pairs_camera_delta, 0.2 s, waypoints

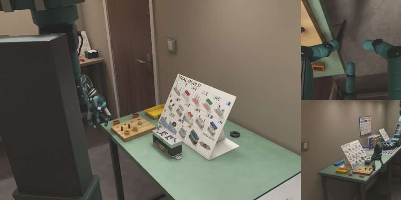R -264 122 1452, 7 91 40, -98 -1 18, 50, tips 0 -34 153, 29 17 153, -29 17 153. Base. Camera 746, -7 -92 -39

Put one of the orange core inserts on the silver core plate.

position x=+1 y=+1 z=+6 rotation rx=-0.4 ry=+0.0 rz=+0.1 grip=-1 thumb thumb_x=+0 thumb_y=+0 thumb_z=-1 index index_x=+1 index_y=+0 index_z=+0 middle middle_x=+0 middle_y=+0 middle_z=+0 | base forward=+50 left=-1 turn_left=-1.7
